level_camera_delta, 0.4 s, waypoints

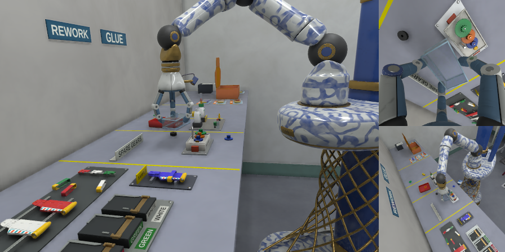R -62 184 845, -1 100 0, 6 0 -100, 66, tips 0 -40 145, 39 22 145, -34 19 145. Base. Camera 282, -1 25 97, 100 4 0

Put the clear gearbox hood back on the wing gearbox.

R565500482500473499484t500507498i486492497m509497498
